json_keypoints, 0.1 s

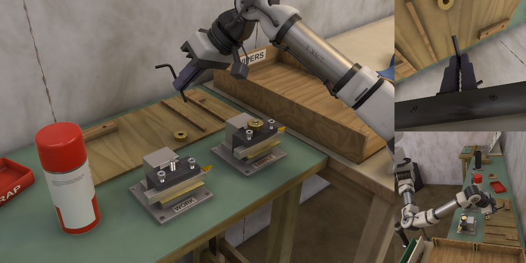R 804 -258 916, 56 33 -76, -1 92 39, 5. Base. Camera 291 246 1267, 57 -61 -55, -74 -67 -2
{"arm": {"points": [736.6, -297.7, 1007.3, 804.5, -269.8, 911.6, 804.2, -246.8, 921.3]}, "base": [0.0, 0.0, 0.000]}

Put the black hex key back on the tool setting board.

{"arm": {"points": [747.8, -303.4, 1007.1, 813.8, -277.2, 909.9, 818.0, -260.1, 919.4]}, "base": [-0.1, 0.0, 0.000]}
